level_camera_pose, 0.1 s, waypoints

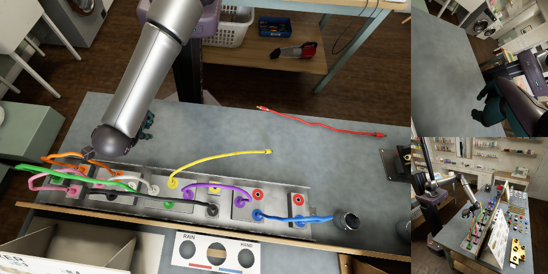R -190 565 279, 28 95 11, -36 0 93, 12, tips 15 28 125, 15 66 126, 6 43 75, -10 40 66, -22 39 60. Base. Camera 1506, 1 91 42, 100 -1 0
R453641320528595511464500593012t500500500i500500500m500500500r500500500l500500500 B500500500

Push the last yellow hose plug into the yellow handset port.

R453641320527596511463500593012t500499500m501500499r500500499 B500522500
